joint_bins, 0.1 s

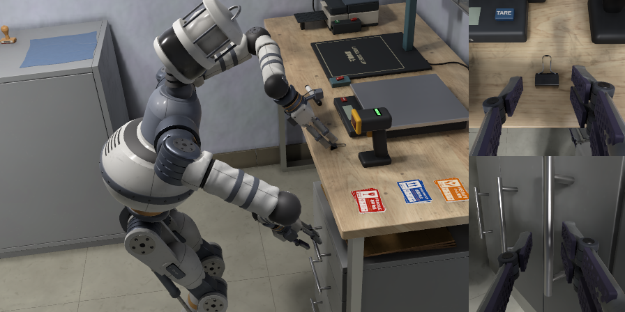R joints 83 16 51 99 3 65 37, 396 -38 42, 63 16 -76, 77 0 64, 34. L joints 122 25 83 118 61 86 96, 467 50 379, 61 0 -79, 0 -100 0, 56. Torso joints 392. Camera 132 -1456 1359, 3 83 -56, 99 -9 -9

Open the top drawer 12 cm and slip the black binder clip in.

126 125 128 120 128 123 128 72 126 127 126 125 125 125 127 119 128
